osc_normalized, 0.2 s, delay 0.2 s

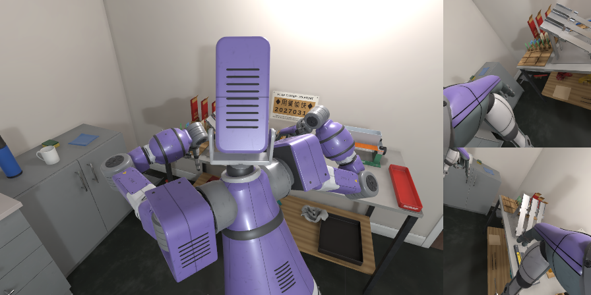R 265 -393 316, 0 0 -100, 100 0 0, 96, tips 15 -12 123, 23 106 124, 6 106 125, -10 40 66. L 482 -45 260, 0 0 -100, -100 0 0, 72, tips 15 12 123, 15 -106 124, 6 -44 74, -10 -40 66. Base. Camera -319 293 881, 72 -44 -54, -53 -85 -1

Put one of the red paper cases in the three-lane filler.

[0.000, 0.000, 0.000, 0.000, 0.000, 0.000, -1.00, 0.000, 0.000, 0.000, 0.000, 0.000, 0.000, 0.000, 0.000, 0.000, 0.000, 0.000, 0.000, 0.000, 0.000, 0.000, 0.000, 0.000, 0.000, -0.50, 0.000, 0.000, 0.000, 0.000, 0.000, 0.000, 0.000, 0.000, 0.000, 0.000, 0.000, 0.000, 0.305, 0.140, -0.059]
